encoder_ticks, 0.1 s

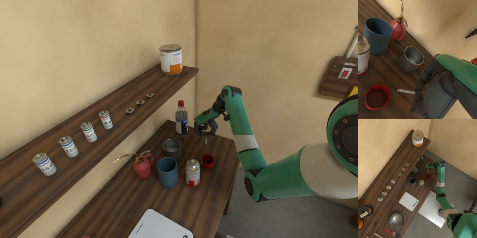R joints 52 19 102 28 -103 -57, 483 -370 141, -10 -7 -99, 97 24 -11, 0, tips 25 45 133, 28 67 136, 9 55 82. Camera 241 287 786, 41 -68 -61, -87 -48 -5
2645,2264,3204,2363,872,1405,0,25,45,133,28,67,136,9,55,82

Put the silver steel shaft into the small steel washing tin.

2552,2241,3266,2258,940,1454,0,25,47,132,28,64,135,9,55,82
